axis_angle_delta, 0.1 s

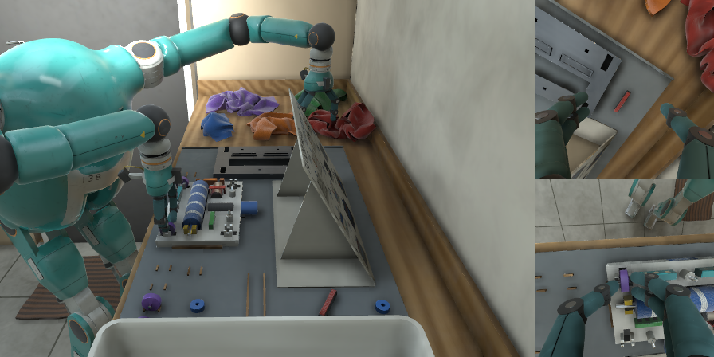R 393 -60 60, -4 5 -100, -52 85 6, 16, tips 0 -16 146, 12 16 147, -12 16 147. L 500 479 134, 0 0 -100, 52 86 0, 99, tips 0 59 146, 12 -58 146, -12 -58 147. Base. Camera 985 -627 606, -44 75 -49, 86 51 0

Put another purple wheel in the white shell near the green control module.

right position: 0.0 0.0 0.0; rotation: 0.50 -0.87 -0.03 0.1; gripper: 1.7; thumb: 0.0 -0.1 0.0; index: 0.0 0.1 0.0; middle: 0.0 0.1 0.0
left gripper: 10.0; thumb: 0.0 0.0 0.0; index: 0.0 0.0 0.1; middle: 0.0 0.0 0.0
base: 0.0 0.0 0.0
